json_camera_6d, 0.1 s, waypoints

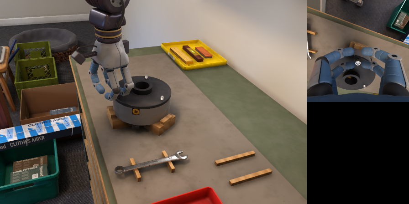R -109 -21 692, -5 83 56, -65 -46 61, 15, tips 19 -15 131, 18 15 131, -18 16 131, -18 -15 130. Base. Camera 483, 4 -83 -56
{"arm": {"position": [-0.109, -0.021, 0.692], "rotation": [-0.759, 0.334, -0.559, -0.649, -0.455, 0.609], "gripper": 0.015, "thumb": [0.019, -0.015, 0.131], "index": [0.018, 0.015, 0.131], "middle": [-0.018, 0.016, 0.131], "ring": [-0.018, -0.015, 0.130]}, "base": [0.000, 0.000, 0.000]}

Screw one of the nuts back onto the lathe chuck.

{"arm": {"position": [-0.101, -0.018, 0.688], "rotation": [-0.373, 0.503, -0.779, -0.926, -0.249, 0.283], "gripper": 0.006, "thumb": [0.019, -0.009, 0.131], "index": [0.018, 0.009, 0.131], "middle": [-0.018, 0.010, 0.131], "ring": [-0.018, -0.010, 0.131]}, "base": [0.000, 0.000, 0.000]}
